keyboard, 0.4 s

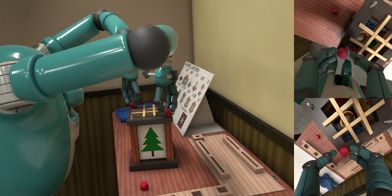R 39 294 877, -1 100 0, 53 0 85, 31, tips 0 -24 146, 12 24 146, -12 23 146. L -80 294 999, 0 100 0, 46 0 -89, 31, tips 0 25 145, 12 -24 146, -12 -24 146. Base. Camera 506, -2 27 96, 100 9 0

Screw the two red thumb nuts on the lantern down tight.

R> d2 q51 L> d2 w2 q51
